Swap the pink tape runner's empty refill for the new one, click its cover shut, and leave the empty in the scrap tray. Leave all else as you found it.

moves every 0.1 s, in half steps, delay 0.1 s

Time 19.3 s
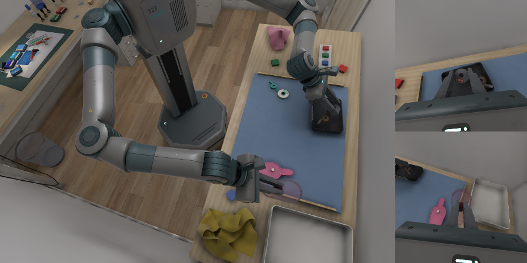C562 R538673287570571491488500401013e408623315 L610694369566571474464500407042e585655469

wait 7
L498498501
hold
hold
L501510504e501494496
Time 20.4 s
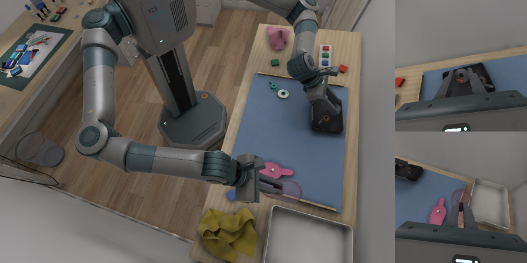C562 R538673287570571492488500401013e408623315 L610694369566571475465500406042e586655468

L504524507502498499500e504488499
L505538509e502494499
L502542506e498504499
L501540504
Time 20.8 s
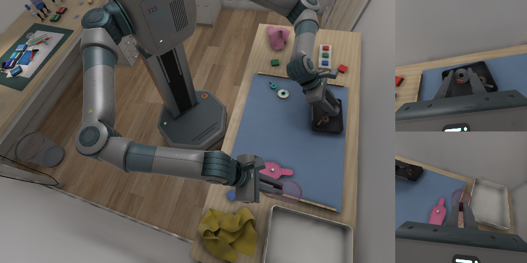C562 R538673287570571492488500401013e408623315 L611698370566571476465500406042e586654469

L499534502
L499524502
L499514502
hold
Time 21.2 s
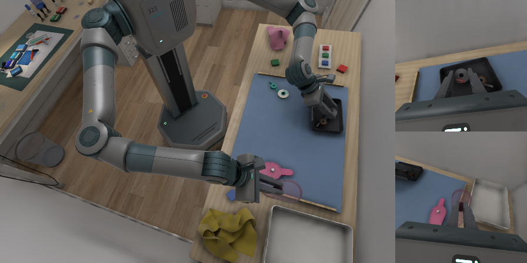C562 R538673287570571492488500401013e408623315 L611704370566571476466501406042e586655469

L498500501
hold
hold
L498498501500500500515
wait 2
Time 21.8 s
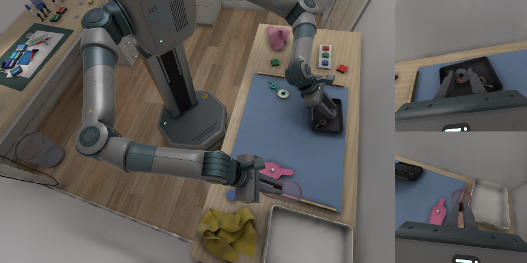C562 R538673287570571492488500401013e408623315 L611704370566571476466500406053e585656469

hold
L499492502
L499480502
L499464502
L499448502
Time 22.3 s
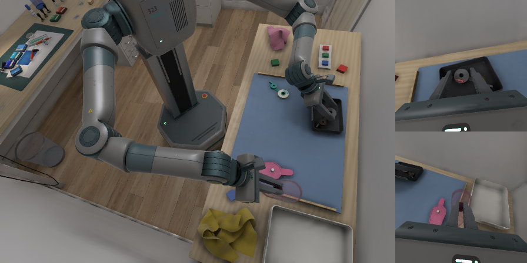C562 R538673287570571492488500401013e408623315 L611704370566571476466500406057e585656469

L496444501500508500515
L490452503501522502500
L477464509501540504500
L459470522504560505500
